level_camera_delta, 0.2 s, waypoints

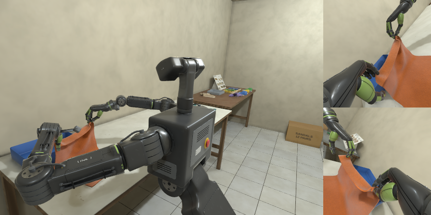R -412 423 1132, -46 88 -11, -85 -47 -22, 0, tips 13 47 122, 23 57 126, 3 57 126, -13 49 122, -27 51 109. L -493 463 902, -17 92 35, 39 39 -83, 49, tips 15 -15 124, 21 -78 126, 4 -80 125, -13 -80 122, -28 -82 109. Base. Camera 1438, 1 27 96, 100 -5 0

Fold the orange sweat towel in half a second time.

R560510470501497497500t506524487i497480492m502490495r500500500l500501500 L550510470501499500501t500500500i499501499m501499501r500500500l500501500 B500500500
